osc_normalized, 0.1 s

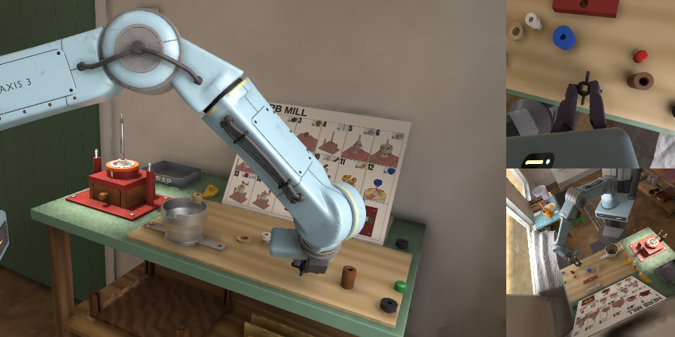R 725 -34 54, 23 60 -77, 93 -36 0, 19. Base. Camera 409 -626 429, 29 91 -30, 96 -28 7

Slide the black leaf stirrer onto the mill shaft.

[-0.065, 0.093, 0.086, 0.000, -0.002, 0.087, 1.00, 0.000, 0.000, 0.000]
